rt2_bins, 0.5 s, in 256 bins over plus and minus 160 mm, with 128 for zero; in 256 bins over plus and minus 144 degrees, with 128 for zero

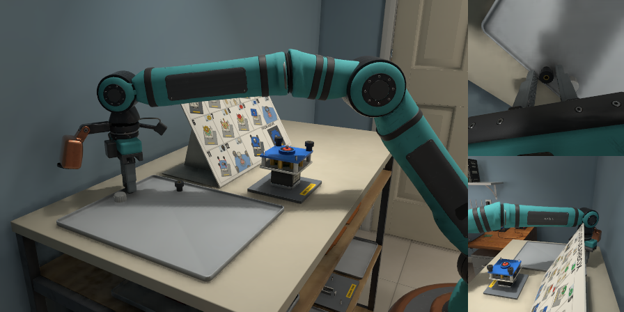R 771 575 25, 1 -1 -100, -94 35 -1, 31. Base. Camera -6 1088 399, 62 -72 -32, -76 -65 0

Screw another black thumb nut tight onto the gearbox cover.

0 128 128 128 128 128 128 255 128 128 128
